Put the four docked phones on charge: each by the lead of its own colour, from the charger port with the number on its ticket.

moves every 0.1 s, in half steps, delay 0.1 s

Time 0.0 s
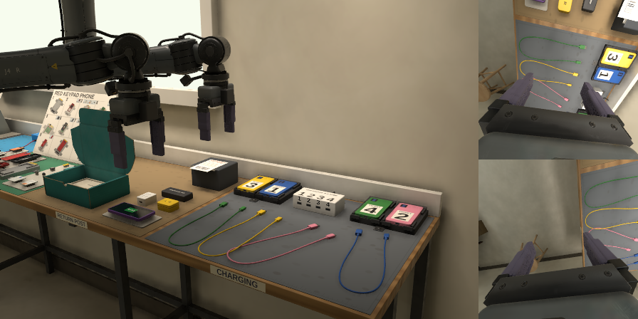C517 R446564476500600500557500582094e357518463 L482568544500600500556500583094e394522560

hold
B502499501
B507497504
B513495508
B520492512
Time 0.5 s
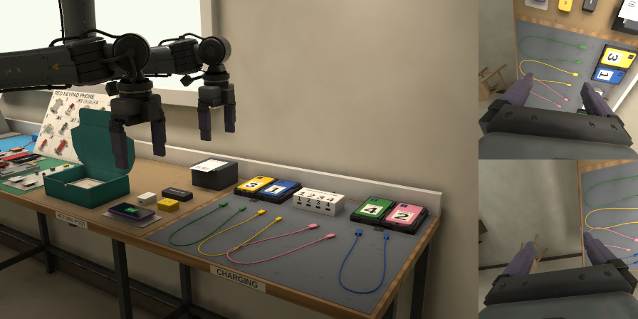C517 R448564475500600500556500583094e359518461 L484568543500600500555500583094e395522558

B527489515
B534487519
B539485522
B544483525
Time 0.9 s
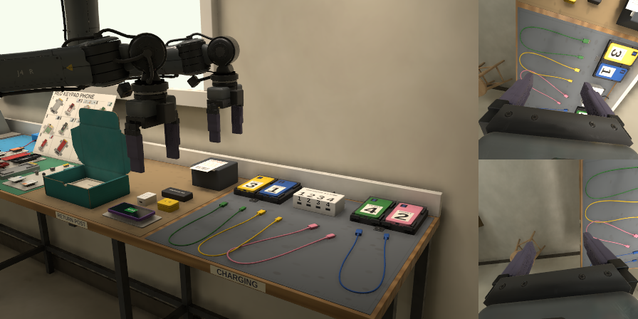C517 R457564469500600500552500586094e367518452 L490568538500600500551500586094e399522551

B549481528
B554480531
B557479533
B560478535
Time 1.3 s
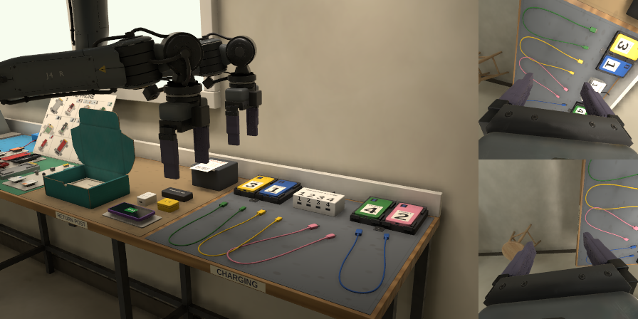C517 R475564459500600500544500590094e386518435 L501568530500600500544500590094e409522536

B563477536
B565476537
B566475538
B566475538
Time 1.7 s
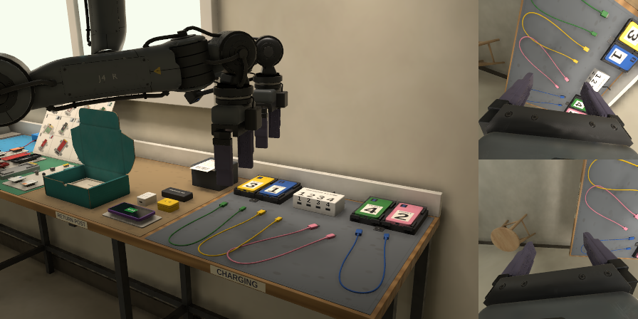C517 R502564447500600500532500595094e420518410 L518568522500600500532500595094e429522513

B566476538
B565476537
B563476536
B561477535
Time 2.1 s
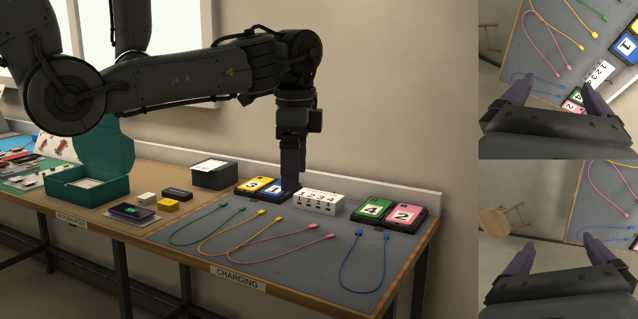C517 R527564439500600500521500598094e450518393 L535568515500600500521500598094e447522497

B558479533
B554480531
B550481529
B545483526
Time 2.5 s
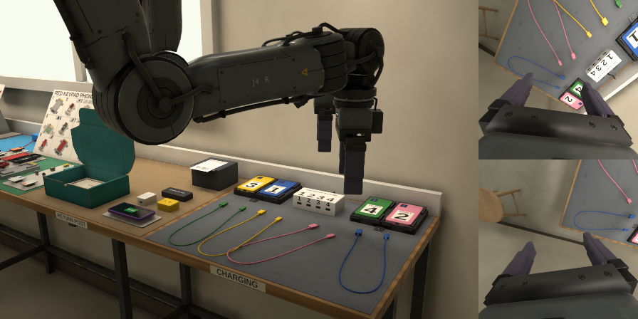C517 R549564435500600500511500599094e477518382 L550568512500600500511500599094e464522485

B540485523
B534487520
B528489516
B521491512
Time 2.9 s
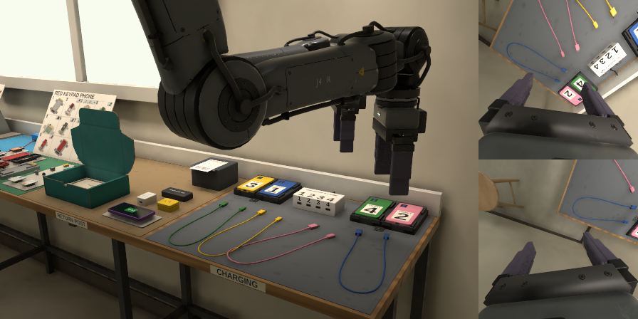C517 R564564434500600500505500600094e494518376 L559568510500600500505500600094e475522478

B515493509
B509496505
hold
hold
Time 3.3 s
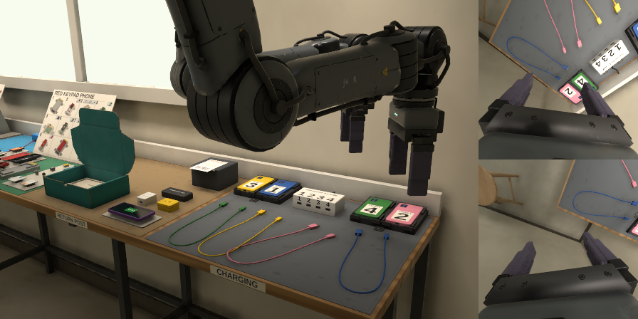C517 R568564434500600500503500600094e500518374 L562568510500600500503500600094e478522476

hold
hold
hold
hold
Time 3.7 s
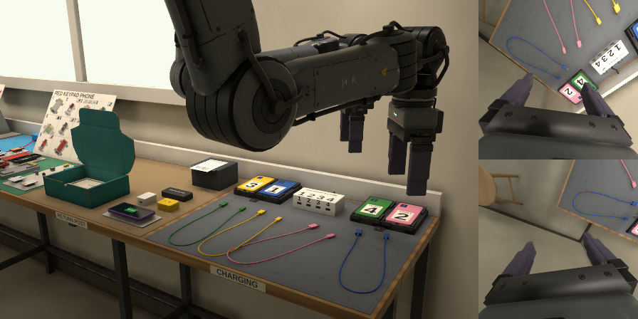C517 R567564434500600500503500600094e499518374 L562568510500600500503500600094e478522476

hold
R500508500e500508500 L500508500e500508500
R500522500e500522500 L500522500e500522500
R500538500e500536500 L500538500e500536500
R500548500e500542500 L500548500e500542500
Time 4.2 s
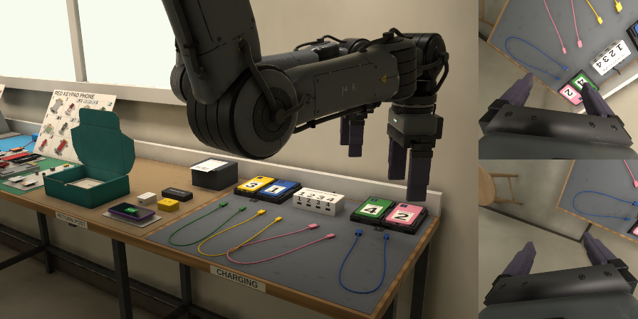C517 R567569434500600500503500600094e499522374 L562573510500600500503500600094e478527476

R500550500e500542500 L500550500e498542500
R500544500e500540500 L500542500e498540500
R500532500e500540500 L500530500e500540500
R500514500e500528500 L500514500e502528500
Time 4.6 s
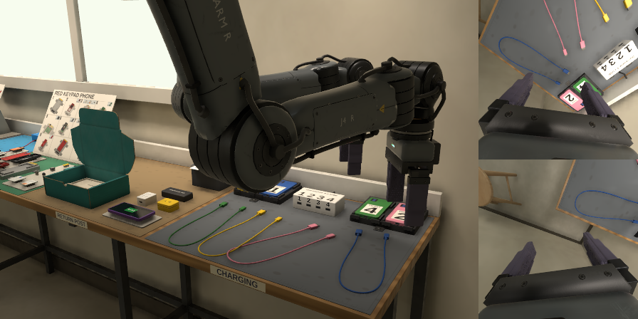C517 R567579434500600500503500600094e499531374 L562582510500600500503500600094e478536476

hold
hold
hold
hold
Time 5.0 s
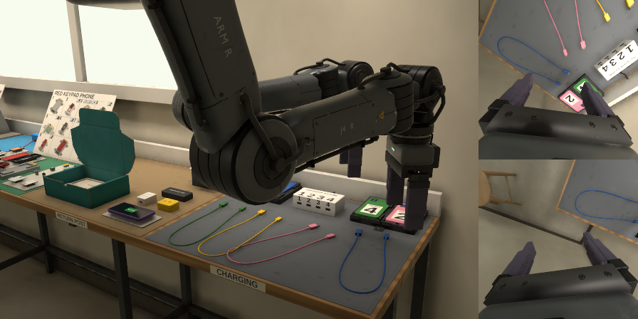C517 R567579434500600500503500600094e499533374 L562583510500600500503500600094e478537476

L491522510500492500460
L481546520500482500460
L469568527500474500460
L463584534500468500460
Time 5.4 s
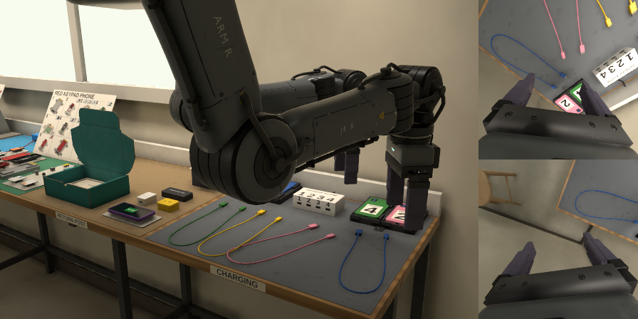C517 R567579434500600500503500600094e499533374 L558592514500600500491500600074e476537476

L460590537500464500460
L462590538500462500472
L461590540500464500500
L459584541502466499500
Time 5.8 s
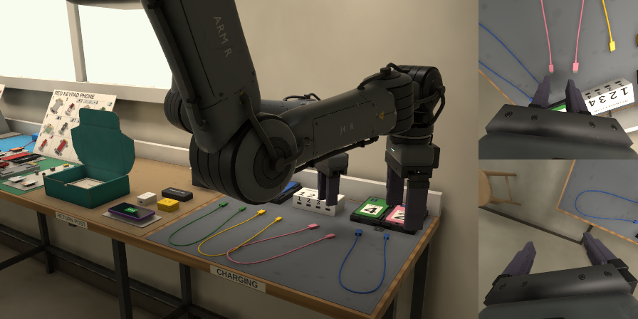C517 R567579434500600500503500600094e499533374 L549612522500600499464501593031e476537474

L462566536502470499500
L468544529500478500500
L484520517
hold
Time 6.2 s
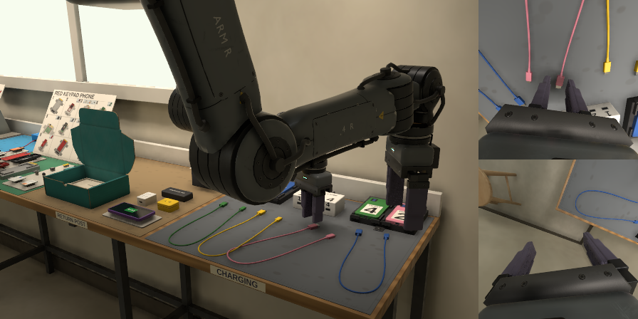C517 R567579434500600500503500600094e499533374 L543622529500600500449501586031e478537473

L500500500
hold
L500502502500500500494
L501518502500502500500
L502534500500504500500
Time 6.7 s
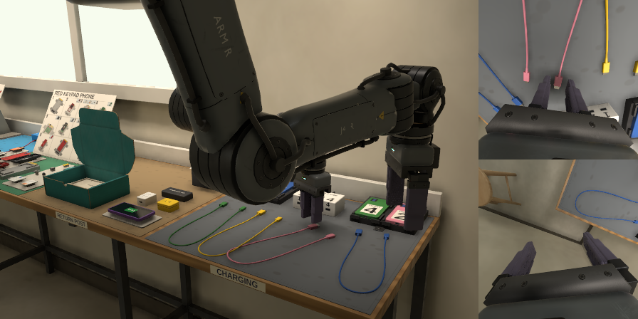C517 R567579434500600500503500600094e499533374 L543623529500600500449500586031e479537474

L502534500
L500524500
L500512500
hold
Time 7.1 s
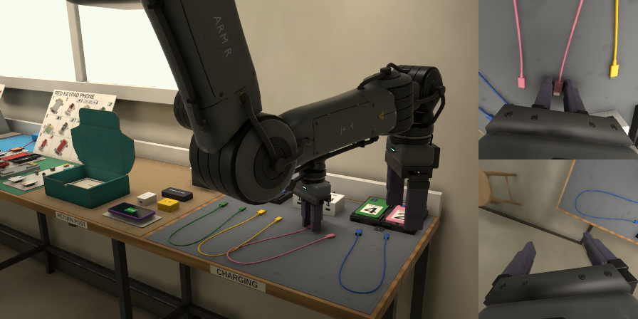C517 R567579434500600500503500600094e499533374 L543629529500600500451500587025e480537475

hold
L500504500500500500474
hold
hold
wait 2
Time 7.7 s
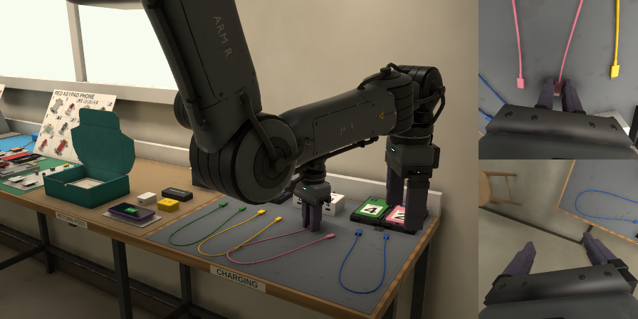C517 R567579434500600500503500600094e499532374 L543629529500600500451500587015e480537476

hold
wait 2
L500482502500496500500
L498462508500490500500
L494454525500478500500
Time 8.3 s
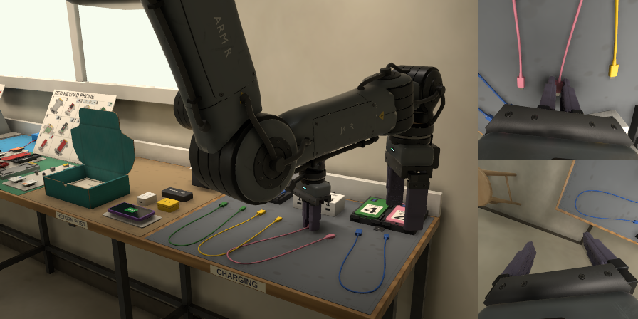C517 R567579434500600500503500600094e499533374 L543627530500600500449500586015e479537475

L488458540500470500500
L485472552500466500500
L482490557500466500500
L484510558500466500500
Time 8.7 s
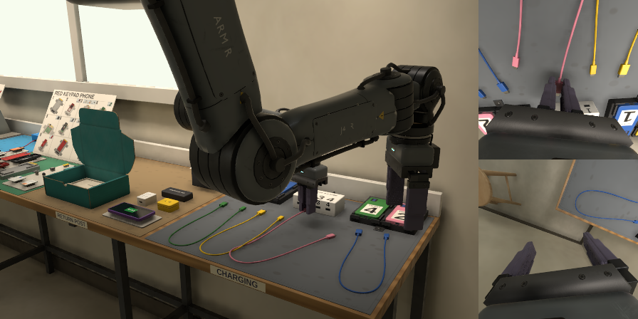C517 R567579434500600500503500600094e499533374 L540619539500600500430500572015e483537476

L493524554500468500500
L505530545500478500500
L515526532
L512514517502498500500
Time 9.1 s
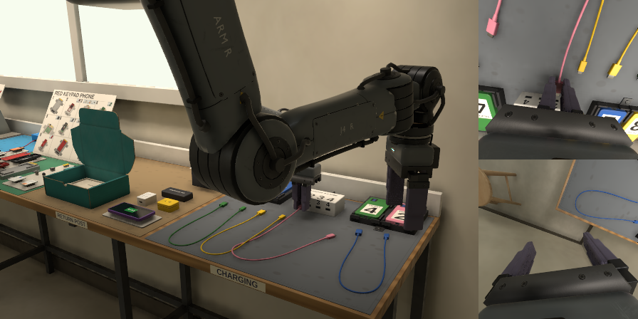C517 R567579434500600500503500600094e499533374 L540625550500600499418501557015e490537483

hold
hold
hold
L500500500
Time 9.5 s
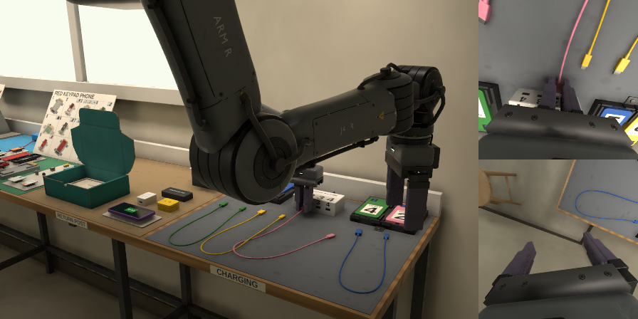C517 R567579434500600500503500600094e499533374 L541626551500600500418500557015e491537484

hold
L504502507
L510500517
L516496527
L520492530504500499500
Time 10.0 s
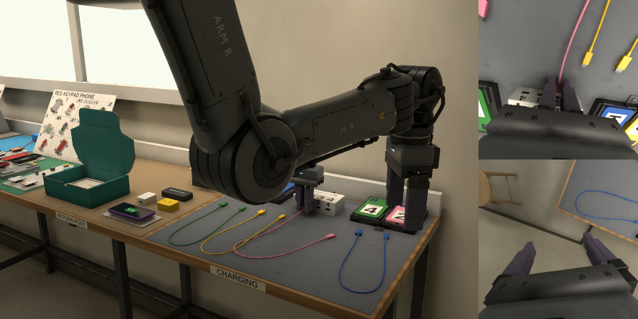C517 R567579434500600500503500600094e499532374 L542626553500600500418500557015e493536487

L522490536507500496500
L524484543510500494500
L524484543512500493500
L523486539510500494500
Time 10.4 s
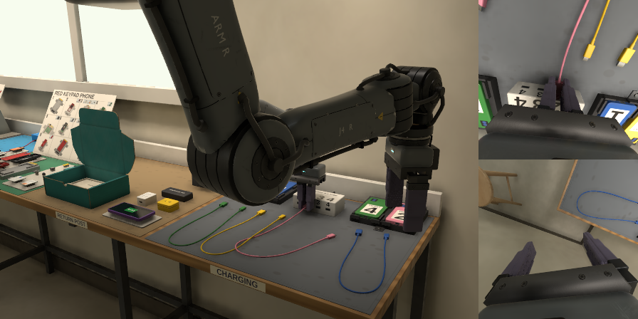C517 R567579432500600500503500600094e499533374 L543626555500600500418500557015e494536488

L512492519505500497500
L502500500500500498500
L499502496500500500500
hold
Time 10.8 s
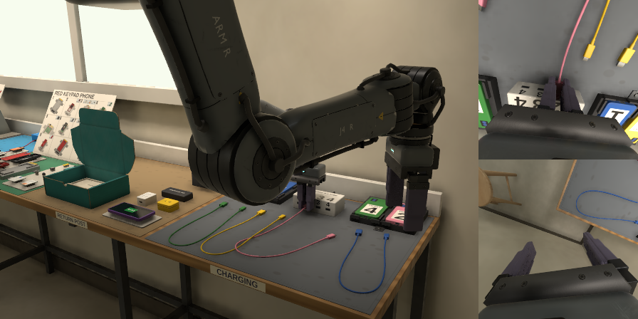C517 R567579434500600500503500600094e499533375 L543626555500600500418500557015e493536487

L499502498
hold
L499502498500500500510
L499502498500500500506
hold
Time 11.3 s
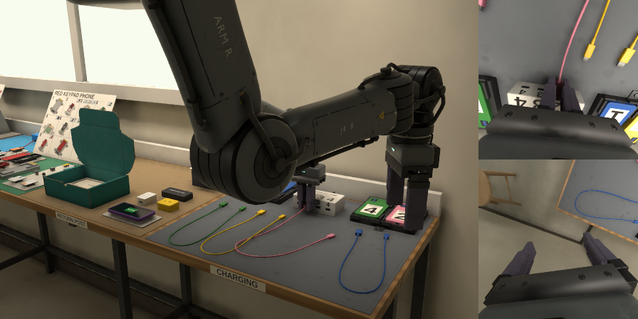C517 R568579434500600500503500600094e499533374 L543626555500600501418500557015e493536487

hold
L500496500
L500482500
L495468497
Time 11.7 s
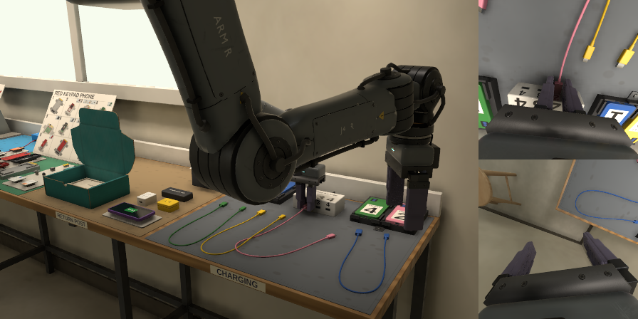C517 R567579434500600500503500600094e499533374 L543624554500600500418500557021e492536486

L473466485498502500500
L447474473498506500507
L429494464500506500500
L427510463500506500500
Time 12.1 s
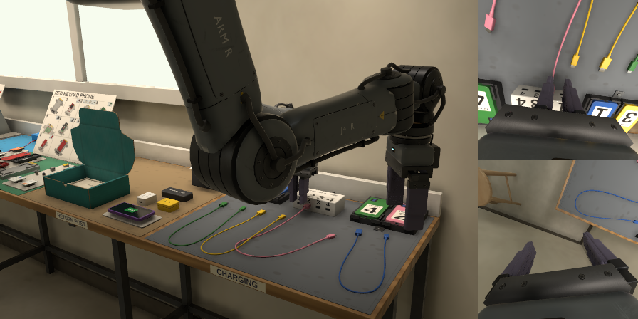C517 R567579434500600500503500600094e499533374 L533619549500600500419500559026e484537477

L443518472
L463518483500504500500
L482512491
hold
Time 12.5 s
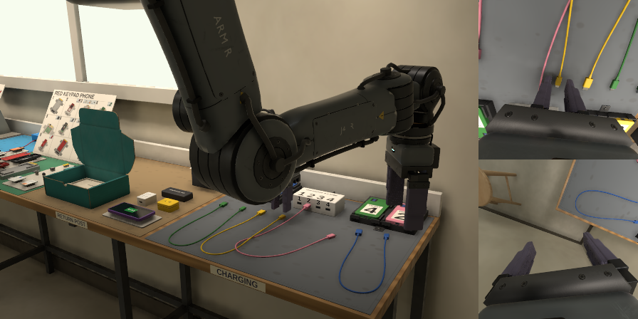C517 R567579434500600500503500600094e499533374 L524622545500600500421500562028e480537472

hold
hold
L500520500500502500494
L500536500500506500500
L500534500
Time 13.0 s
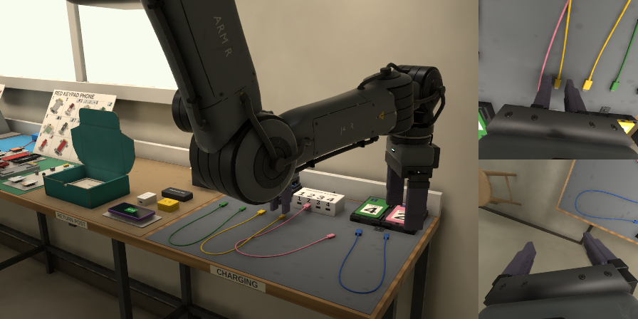C517 R567579434500600500503500600094e499533374 L523625544500600500422500562028e480537473

L500522500
L500512498
hold
hold
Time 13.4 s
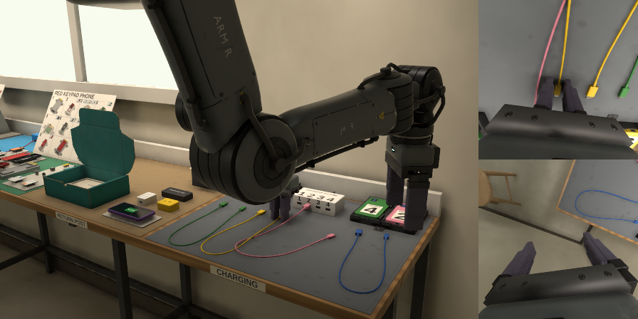C517 R567579434500600500503500600094e499533374 L523629544500600500423500564022e481537474

L500502500500500500478
hold
hold
hold
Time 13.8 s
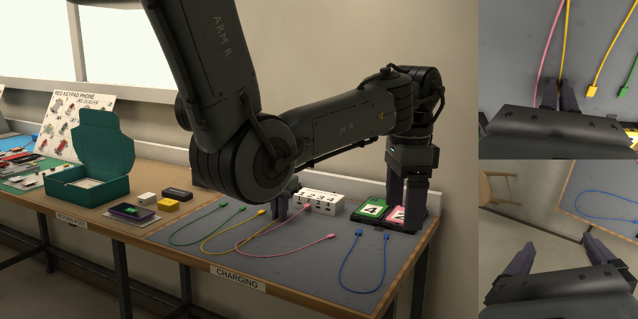C517 R567579434500600500503500600094e499533374 L523629545500600500423500564011e481537474

hold
hold
L497476503
L491452510500498500500
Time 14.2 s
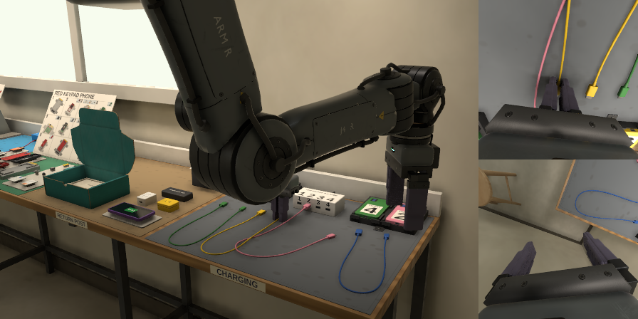C517 R567579434500600500503500600094e499533374 L523627545500600500423500564011e480537473

L469446534500496500500
L447454557500496500500
L431472572500494500500
L426490576500494500500
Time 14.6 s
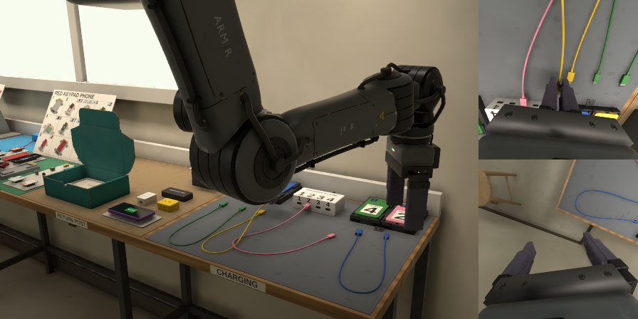C517 R567579434500600500503500600094e499533374 L513618556501600500421500561011e481537475

L426500576500494502500
L425502578500494502500
L429512577500494500500
L441522574
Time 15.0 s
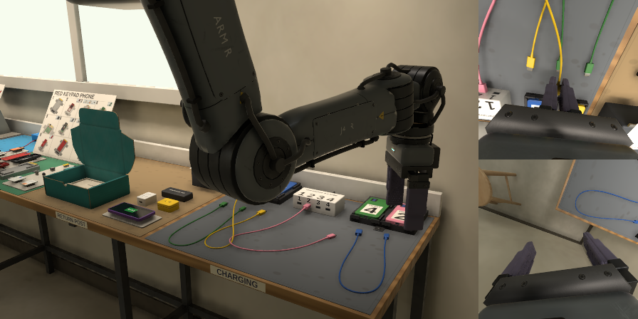C517 R567579434500600500503500600094e499533374 L497619573500600499418501557011e482537488

L474530557502498500500
L505530540
L514520518
hold
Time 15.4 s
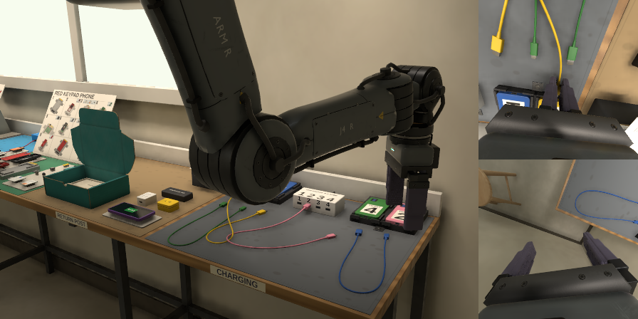C517 R567579434500600500503500600094e499533374 L494625582500600500417500556011e482535499

hold
hold
hold
L504500509
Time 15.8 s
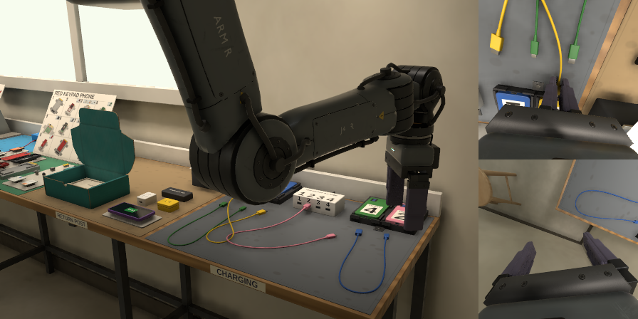C517 R567579434500600500503500600094e499533374 L495625582500600500417500556011e482535500

L508498516
L513494524502500499500
L516492527504502499500
L521486538509502498500
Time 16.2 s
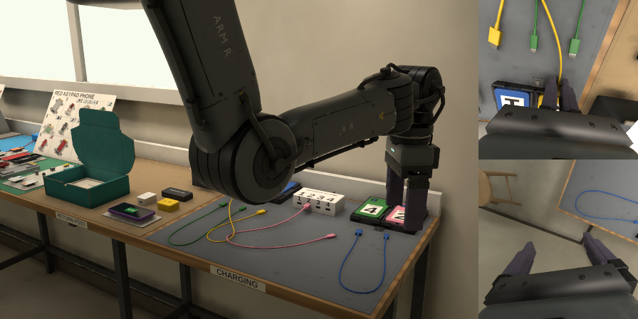C517 R567579433500600500503500600094e499533374 L496625584500600500418500557011e483534503

L527480548512502495500
L524480543512500495500
L521480538
L510490519507500498500
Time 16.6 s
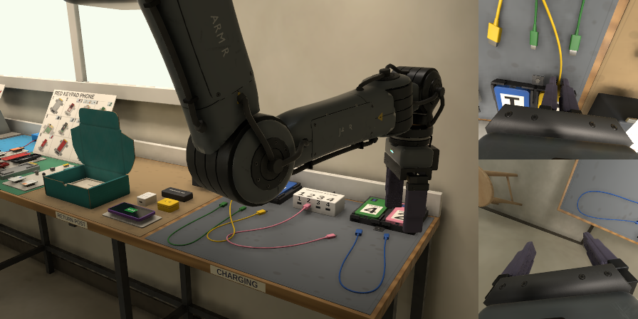C517 R567579432500600500503500600094e499533374 L496625585500600500418499557011e483533504

L498500500500500498500
L497502495
L497502495500500500500
L499502496
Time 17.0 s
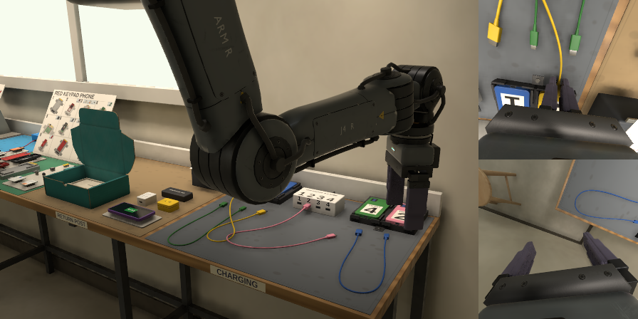C517 R568579434500600500503500600094e499533374 L496625585500600501418500557011e483534503

hold
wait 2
L499500498498500500510
L499500498498500500506
hold
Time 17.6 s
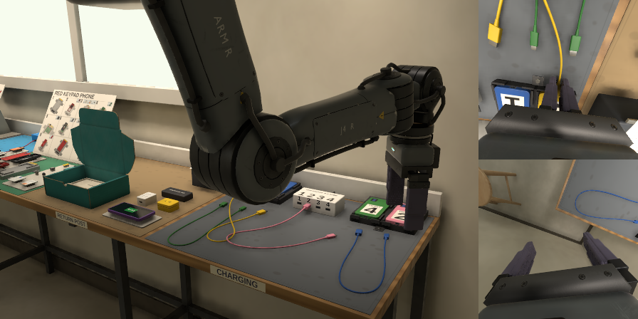C517 R568579434500600500503500600094e499533374 L496625585500600500418500557011e483534503

hold
hold
hold
L501488494
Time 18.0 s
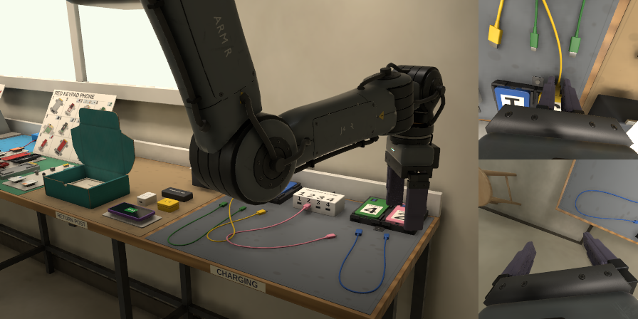C517 R567579434500600500503500600094e499533374 L496625585500600500418500557017e483534503

L505468487500502500500
L517464463500510500500
L534478430500520500500
L544496406500528500515
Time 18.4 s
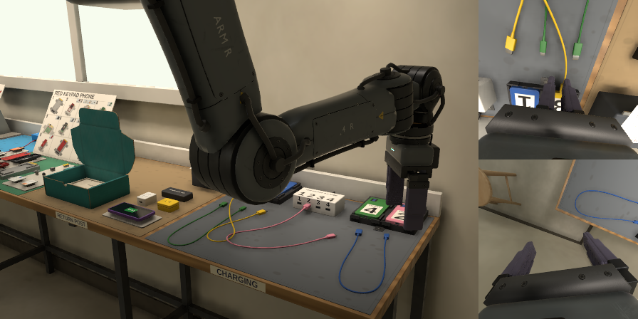C517 R567579434500600500503500600094e499533374 L500618576500600500422500563017e482536492

L546508398500530500500
L540514411500526500500
L533520432500520500500
L521518458500514500500
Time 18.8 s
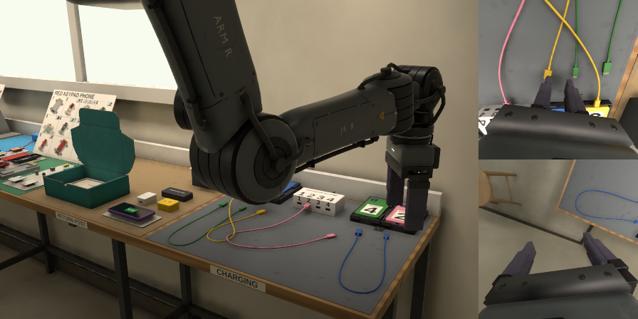C517 R567579434500600500503500600094e499533374 L508621557500600500436500577032e478537477

L509510482
hold
hold
hold
hold
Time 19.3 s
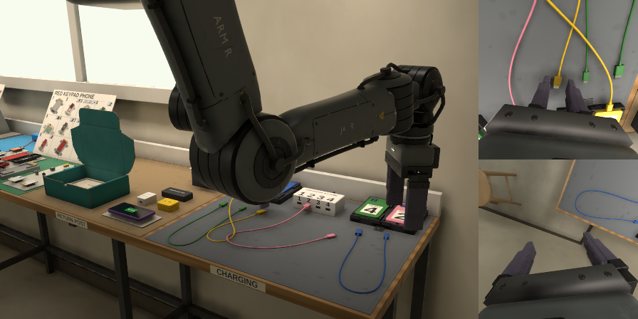C517 R567579434500600500503500600094e499533374 L510623555500600500438500578032e477537476

hold
L500518500500500500494
L500536500
L500534500
L500522502
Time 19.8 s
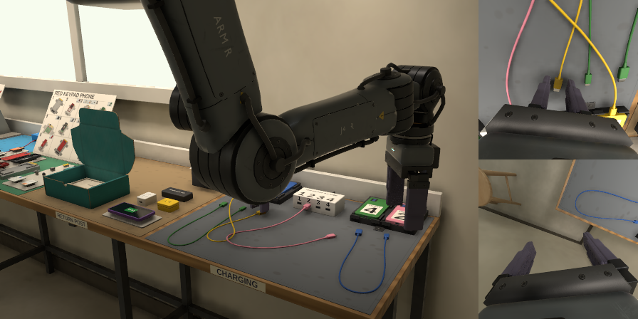C517 R567579434500600500503500600094e499533374 L510628554500600500438500578026e477537478

L500512502
hold
hold
L500502500500500500474
hold
